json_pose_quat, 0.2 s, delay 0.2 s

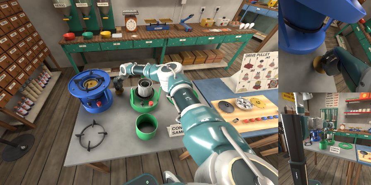R 712 -116 44, -13 -5 -99, 80 59 -13, 0, tips 13 43 121, 25 61 126, 5 48 120, -10 40 61, -21 40 54. Base. Head -23 48. Camera 128 -34 643, 61 -26 -75, -39 -92 0
{"arm": {"position": [0.712, -0.116, 0.044], "rotation": [0.046, -0.452, -0.889, 0.049], "gripper": 0.000, "thumb": [0.013, 0.043, 0.121], "index": [0.025, 0.061, 0.126], "middle": [0.005, 0.048, 0.120], "ring": [-0.010, 0.040, 0.061], "little": [-0.021, 0.040, 0.054]}, "base": [0.000, 0.000, 0.000], "head": [-0.400, 0.837]}

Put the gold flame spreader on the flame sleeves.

{"arm": {"position": [0.712, -0.116, 0.061], "thumb": [0.019, 0.051, 0.119], "index": [0.022, 0.046, 0.121], "middle": [0.006, 0.049, 0.122], "ring": [-0.010, 0.041, 0.057], "little": [-0.021, 0.041, 0.051]}}
